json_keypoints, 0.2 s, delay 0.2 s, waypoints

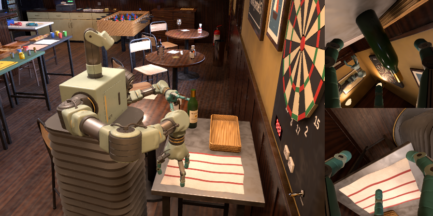R 435 -135 128, 0 0 -100, -61 79 0, 116, tips 0 -66 147, 57 33 147, -57 33 147. L 274 538 113, 78 -60 -17, 61 79 0, 142, tips 0 81 147, 70 -40 147, -70 -40 147. Base. Camera 703 -1064 876, -30 85 -43, 95 32 -1
{"right": {"points": [435.0, -135.2, 247.5, 476.2, -189.0, 127.5, 394.0, -81.2, 127.6], "thumb": [0.0, -66.1, 146.7], "index": [56.8, 32.7, 146.7], "middle": [-56.8, 32.7, 146.7]}, "left": {"points": [181.2, 610.1, 133.5, 324.2, 601.5, 112.5, 224.8, 473.5, 112.9], "thumb": [0.0, 80.5, 146.8], "index": [69.8, -40.3, 146.8], "middle": [-69.8, -40.3, 146.8]}, "base": [0.0, 0.0, 0.000]}

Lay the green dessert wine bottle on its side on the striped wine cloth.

{"right": {"points": [435.1, -135.3, 247.5, 476.0, -188.7, 127.4, 394.3, -81.6, 127.5], "thumb": [0.0, -66.0, 146.0], "index": [56.7, 33.1, 146.3], "middle": [-56.7, 33.1, 146.3]}, "left": {"points": [230.2, 571.5, 126.3, 370.2, 558.9, 105.8, 276.7, 438.8, 106.2], "thumb": [0.0, 74.3, 146.2], "index": [63.8, -36.7, 146.2], "middle": [-63.8, -36.7, 146.2]}, "base": [0.4, 0.0, 0.000]}
